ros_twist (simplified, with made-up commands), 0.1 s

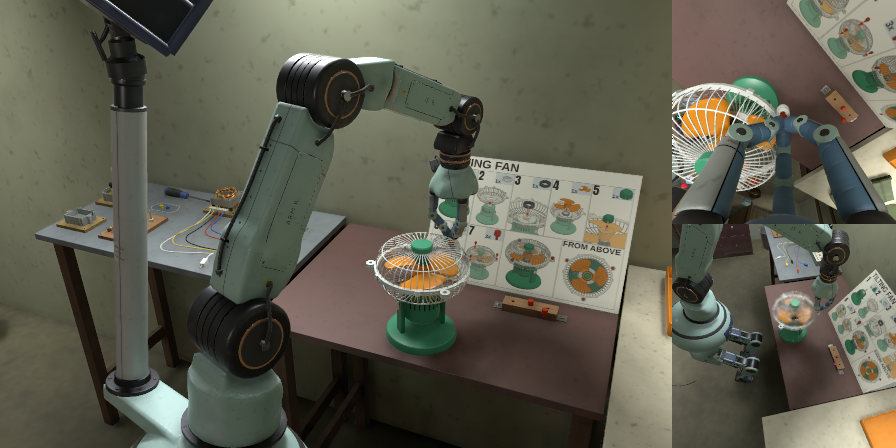R 488 -56 198, 0 0 -100, 46 -89 0, 0, tips 0 -6 146, 5 4 146, -6 3 146. Base. Camera -505 -633 797, 66 60 -45, 65 -76 -5

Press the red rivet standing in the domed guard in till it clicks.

twist: {linear: {x: 0.001, y: 0.002, z: 0.031}, angular: {x: 0.00, y: 0.00, z: 0.00}}
gripper: {position: 0.020}
thumb: {thumb_x: 0.000, thumb_y: -0.037, thumb_z: 0.007}
index: {index_x: 0.041, index_y: 0.029, index_z: 0.015}
middle: {middle_x: -0.041, middle_y: 0.024, middle_z: 0.015}
cmd_vel: {linear: {x: 0.000, y: 0.000}, angular: {z: 0.00}}
